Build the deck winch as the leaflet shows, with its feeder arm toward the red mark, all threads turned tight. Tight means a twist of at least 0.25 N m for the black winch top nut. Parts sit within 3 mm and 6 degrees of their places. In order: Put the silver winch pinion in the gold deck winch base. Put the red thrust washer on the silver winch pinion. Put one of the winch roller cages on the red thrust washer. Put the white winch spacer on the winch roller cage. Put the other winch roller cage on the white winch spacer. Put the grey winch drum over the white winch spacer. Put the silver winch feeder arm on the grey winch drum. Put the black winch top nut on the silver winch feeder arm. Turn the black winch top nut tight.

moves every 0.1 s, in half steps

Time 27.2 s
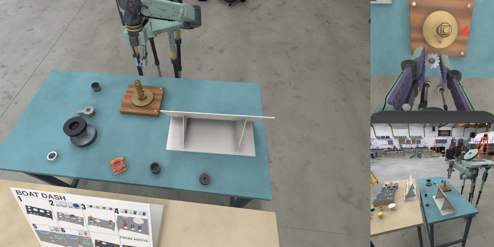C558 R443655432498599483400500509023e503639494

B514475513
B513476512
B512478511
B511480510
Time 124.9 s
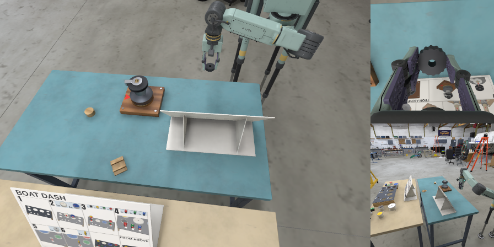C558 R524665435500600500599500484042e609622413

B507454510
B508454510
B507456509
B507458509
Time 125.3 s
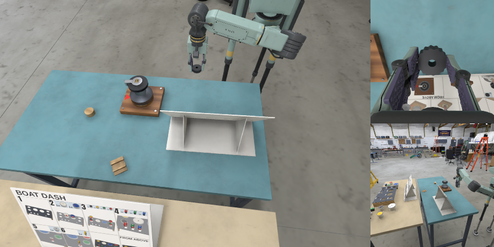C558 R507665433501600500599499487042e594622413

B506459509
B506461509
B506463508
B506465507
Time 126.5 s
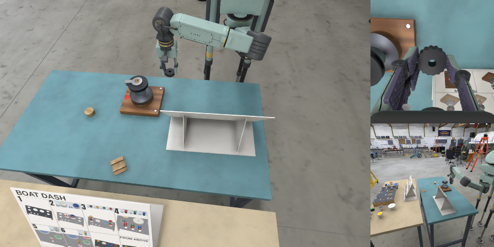C558 R476665428501600500600499493042e563622413

B502491502
B501494501
hold
hold
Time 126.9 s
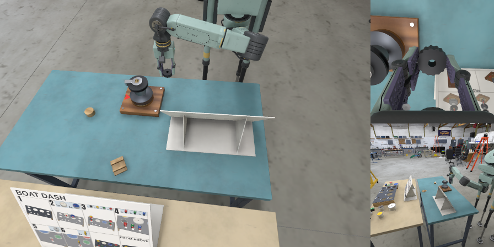C558 R474665427501600500600499493042e561622413

hold
hold
hold
R483494497500490500500
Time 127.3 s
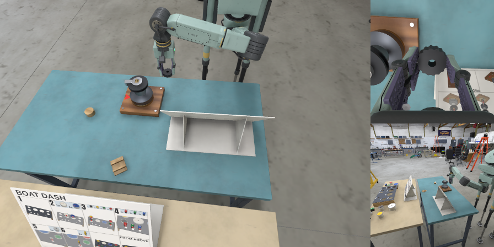C558 R474665427500600500600500493042e561622413

R464490493500476500500
R444486492500464500500e441504502
R430486489498456501500e429510502
R424490488498452501500e426500512
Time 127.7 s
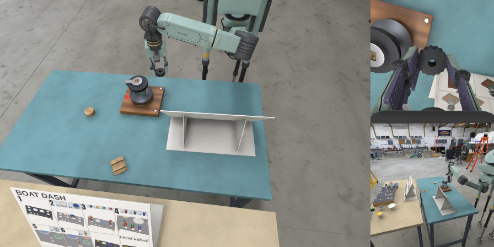C558 R463662425501600500599499516042e550622414

R419494487498448501500
R419498487498448501500
R421502486498448501500
R427506489499454503500
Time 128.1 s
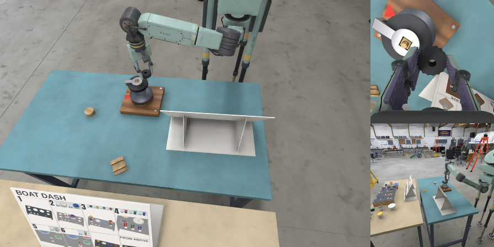C558 R447662423501600500585499552042e534620419

R436510490499458503500
R451510492498468501500
R469508494498480501500
R486504497498492501500
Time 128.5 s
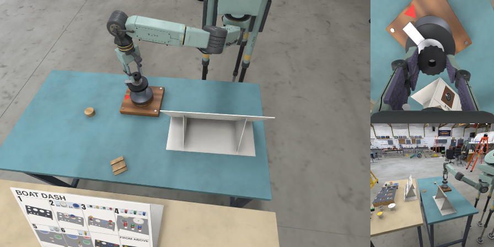C558 R436664421501600500571499570042e524621422

hold
hold
hold
R500506500
R501512497
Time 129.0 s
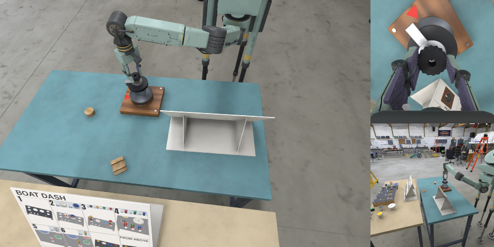C558 R435664421500600500570500571042e524622423

R501514497
R500510500
R500508500
R500506500
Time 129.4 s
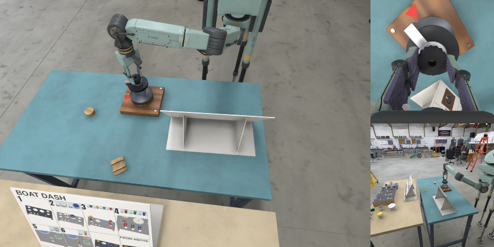C558 R435667421501600500570500571042e524623422

R500506500
R500506500
R500504500
hold
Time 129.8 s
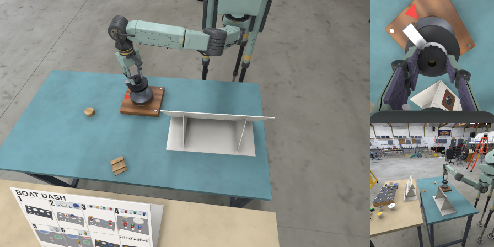C558 R436668421501600500570500571043e524623421

hold
R500500500500544500500
R500500500500592500500
R500500500500612500500
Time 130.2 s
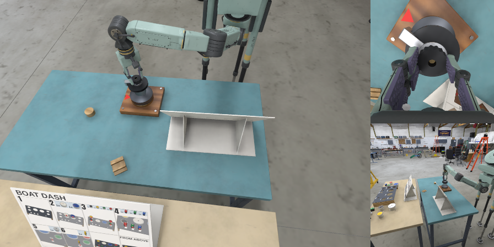C558 R436668421501600500589500546042e524624421

R501500502500616500500
R501500502500616500500
R501500502500614500500
R501500502500614500500
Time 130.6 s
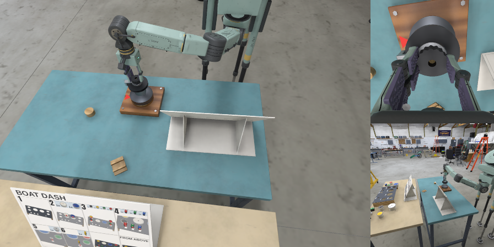C558 R436668421500600499594500465042e524628419

R501500502500614500500
R501500502500614500500
R503500501500614500500
R502500499500614500500
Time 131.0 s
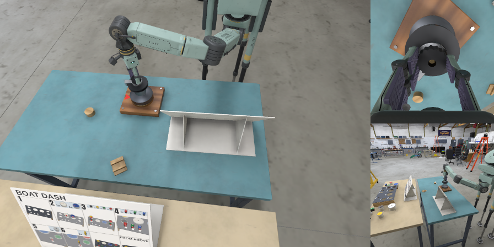C558 R436668421499600499537500407042e523631418

R502500499500614500500
R502500499499616498500
R502500499499614498500
R502500499500616500500e500498500
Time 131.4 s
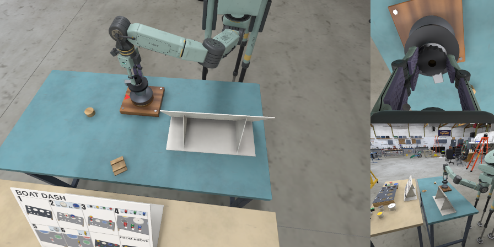C558 R436668420499600500456500410042e522634417

R502500499500612500500
R502500499500614500500
R502500499498614501500
R500500500498616501500e503496501
